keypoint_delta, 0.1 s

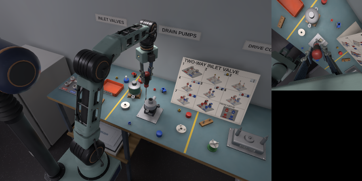R 44 619 780, 0 100 0, 85 0 53, 31. Base. Camera 868, -1 68 74, 100 2 0

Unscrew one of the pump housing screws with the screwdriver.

R501500501523500524477500474 B500500500
